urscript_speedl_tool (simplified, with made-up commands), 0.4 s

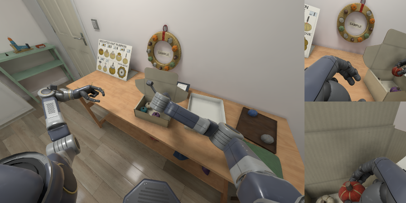R 40 468 461, -35 83 44, 79 1 62, 30, tips 15 23 125, 24 67 126, 7 68 126, -10 41 65, -22 39 59. L -314 424 446, 85 50 -19, -33 23 -91, 35, tips 15 -22 124, 24 -71 125, 6 -72 125, -10 -40 66, -21 -39 60. Base. Camera 1398, 0 72 70, 100 0 0

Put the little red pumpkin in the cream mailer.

right: speedl(in_tool([-0.058, -0.012, 0.152, -0.03, -0.02, 0.01]), a=5)
right: rq_move(215)
right: set_thumb([0.000, 0.000, 0.000])
right: set_index([0.000, 0.000, 0.000])
right: set_middle([0.000, 0.000, 0.000])
right: set_ring([0.000, 0.000, 0.000])
right: set_little([0.000, 0.000, 0.000])
left: speedl(in_tool([0.001, 0.000, 0.001, 0.00, 0.00, 0.00]), a=5)
left: rq_move(163)
left: set_thumb([0.000, 0.000, 0.000])
left: set_index([0.000, 0.000, 0.000])
left: set_middle([0.000, 0.000, 0.000])
left: set_ring([0.000, 0.000, 0.000])
left: set_little([0.000, 0.000, 0.000])
set_base([0.000, 0.000, 0.000])
